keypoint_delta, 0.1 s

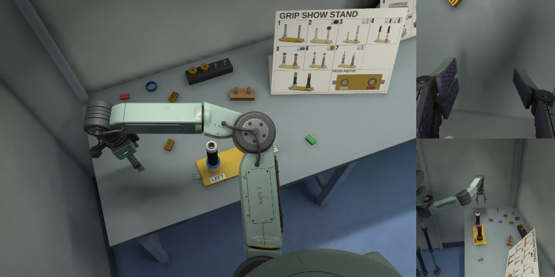R -276 931 449, 9 99 6, 45 1 -89, 66. Base. Camera 1893, -5 88 48, 100 6 0

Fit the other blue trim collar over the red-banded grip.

R470500511490501496471503488 B500500500
